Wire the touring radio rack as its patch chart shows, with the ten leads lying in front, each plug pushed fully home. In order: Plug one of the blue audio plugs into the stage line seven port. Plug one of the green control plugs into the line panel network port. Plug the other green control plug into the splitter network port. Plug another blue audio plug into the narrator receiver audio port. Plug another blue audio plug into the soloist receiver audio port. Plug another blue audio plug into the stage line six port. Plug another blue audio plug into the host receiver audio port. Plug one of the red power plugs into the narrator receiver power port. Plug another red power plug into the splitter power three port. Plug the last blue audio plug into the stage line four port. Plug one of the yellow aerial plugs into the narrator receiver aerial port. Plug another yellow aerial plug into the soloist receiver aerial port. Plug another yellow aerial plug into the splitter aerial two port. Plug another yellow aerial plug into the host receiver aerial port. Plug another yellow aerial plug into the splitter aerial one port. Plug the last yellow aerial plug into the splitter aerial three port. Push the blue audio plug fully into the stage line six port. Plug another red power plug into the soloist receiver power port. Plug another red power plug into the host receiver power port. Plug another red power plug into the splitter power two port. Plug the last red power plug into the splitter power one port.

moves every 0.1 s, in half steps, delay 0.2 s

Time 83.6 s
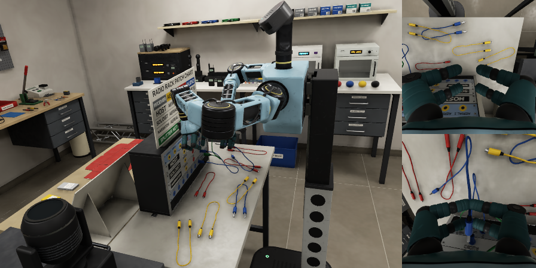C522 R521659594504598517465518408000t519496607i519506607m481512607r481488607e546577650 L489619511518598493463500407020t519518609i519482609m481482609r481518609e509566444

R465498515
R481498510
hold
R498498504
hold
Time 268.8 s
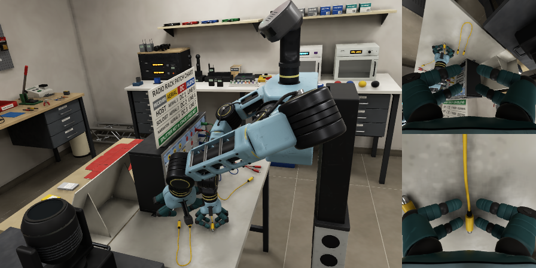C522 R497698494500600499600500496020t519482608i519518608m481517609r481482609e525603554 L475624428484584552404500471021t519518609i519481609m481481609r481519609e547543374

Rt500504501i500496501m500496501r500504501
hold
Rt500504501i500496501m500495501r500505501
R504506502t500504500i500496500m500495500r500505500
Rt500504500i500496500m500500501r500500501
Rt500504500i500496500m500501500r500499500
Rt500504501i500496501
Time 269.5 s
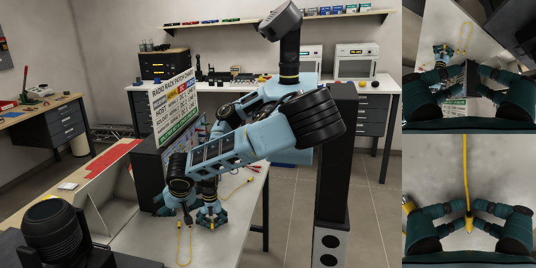C522 R497698494500600499600500496007t519489608i519512608m481513609r481487609e525603554 L475624428484584552404500471021t519518609i519481609m481481609r481519609e547543374

Rt500504501i500496501
Rt500504501i500496501
Rt500502501i500498501
Rt500502499i500496498m500495498r500505498
Rt500505496i500491494m500490494r500510494
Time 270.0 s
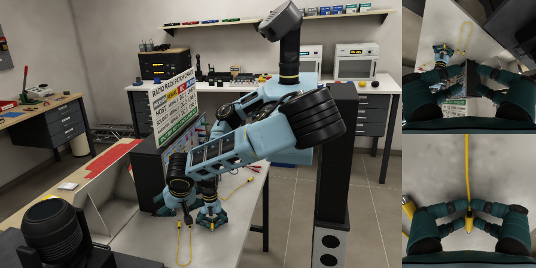C522 R497698494500600500600500496000t519493609i519509609m481514609r481486609e524603554 L475624428484584552404500471021t519518609i519481609m481481609r481519609e547543374

Rt500508494i500488490m500487491r500513491
Ri500488491
R504498502t500507495
R504486502
R502468505
R498448512
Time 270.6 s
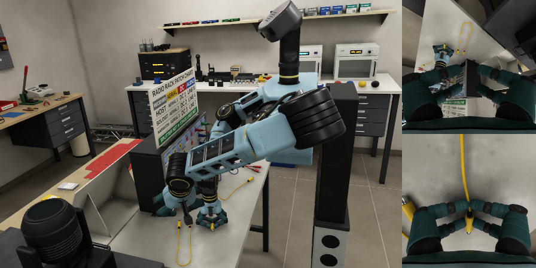C522 R497698494500600500600500496000t519493608i519508608m481512608r481488608e525603555 L475624428484584552404500471021t519518609i519481609m481481609r481519609e547543375

R493428530500516500500
R488406551500546500500e492442564
R485392569500578500500
R484390576498600499500
R484394576498614499500
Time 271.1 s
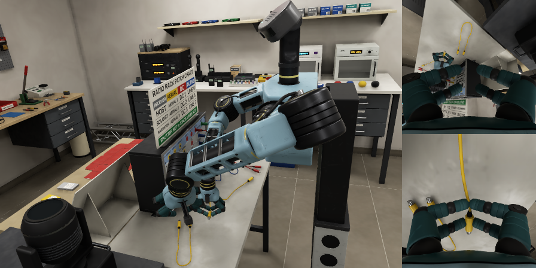C522 R495682502499600499597501475000t519493608i519508608m481512608r481488608e523594566 L475624428484584552404500471021t519518609i519481609m481481609r481519609e547543374

R484400571498620499500
R483404564500622500500r500511493e520456559
R483406561500622500500e521456553
R477402563500624500500e521456545
R473396567500624500500e524454545
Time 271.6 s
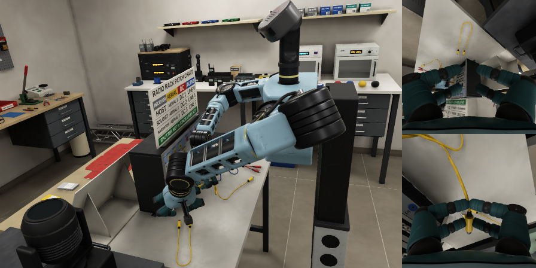C522 R491660516498600499544500410000t519494607i519507607m481512608r481488608e528584581 L475624428484584552404500471021t519518609i519481609m481481609r481519609e547543374

R469398570500612500500
R464404569502592501500r500511492
R462422561502564501500
R464448549502536501500
R470472534
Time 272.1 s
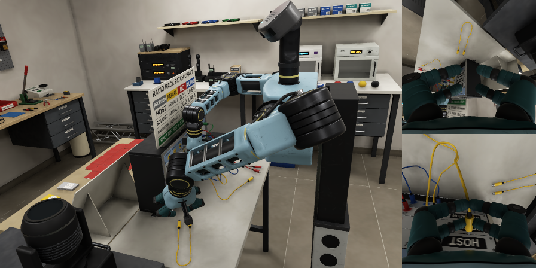C522 R484640530497600501470500405000t519494607i519506607m481512608r481488608e533575590 L475624428484584552404500471021t519518609i519481609m481481609r481519609e547543374

R478488520500504500500
R487496511
R494500506
hold
hold
